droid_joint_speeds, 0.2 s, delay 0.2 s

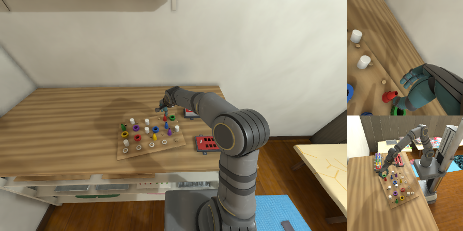R joints 1 22 25 96 -16 28 10, 544 194 74, 0 0 -100, 93 38 0, 29, tips 12 19 104, 20 60 105, 6 60 105. Torso joints 450. Base. Camera 20 157 584, 70 -2 -72, -3 -100 0

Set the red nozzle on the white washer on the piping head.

[-0.07, 0.08, -0.09, 0.14, -0.09, -0.21, 0.09, 0.64, 0.000, 0.000, 0.000, 0.000, 0.000, 0.000, 0.000, 0.000, 0.000, 0.000, 0.000, 0.000, 0.00]
